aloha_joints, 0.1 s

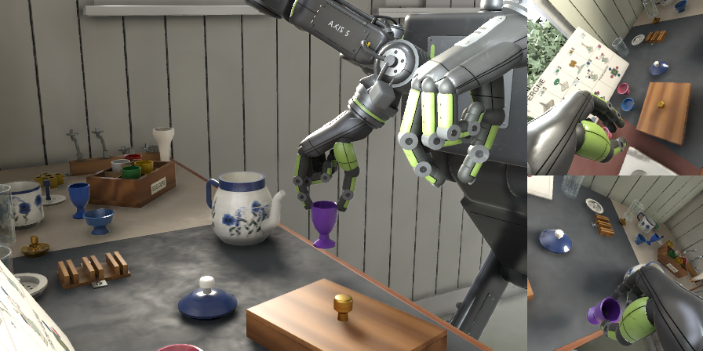R joints 114 4 -112 110 91 -97 154, 393 -27 106, 0 0 -100, 60 -80 0, 21, tips 15 21 124, 15 70 126, 7 44 66, -10 41 58, -21 40 53. L joints 94 60 -71 92 98 -75 -8, 523 277 232, 0 0 -100, -76 65 0, 13, tips 15 -33 125, 24 -60 125, 6 -61 126, -10 -40 66, -21 -39 60. Torso joints 341. Base. Camera 982 597 363, -59 -77 -25, -79 61 -1
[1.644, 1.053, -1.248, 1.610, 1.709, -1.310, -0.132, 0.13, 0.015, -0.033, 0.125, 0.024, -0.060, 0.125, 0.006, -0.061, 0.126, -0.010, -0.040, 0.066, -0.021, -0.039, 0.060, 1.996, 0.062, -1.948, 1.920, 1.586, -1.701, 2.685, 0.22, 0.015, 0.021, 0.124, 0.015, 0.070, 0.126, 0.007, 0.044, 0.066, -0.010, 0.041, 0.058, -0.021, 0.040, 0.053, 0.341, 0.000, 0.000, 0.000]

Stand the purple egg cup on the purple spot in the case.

[1.643, 1.053, -1.248, 1.609, 1.709, -1.310, -0.132, 0.14, 0.015, -0.032, 0.125, 0.024, -0.061, 0.125, 0.006, -0.061, 0.126, -0.010, -0.040, 0.066, -0.021, -0.039, 0.060, 2.001, 0.064, -1.943, 1.918, 1.591, -1.705, 2.680, 0.07, 0.016, 0.032, 0.123, 0.016, 0.060, 0.124, 0.007, 0.044, 0.064, -0.010, 0.042, 0.056, -0.021, 0.041, 0.052, 0.341, 0.000, 0.000, 0.000]
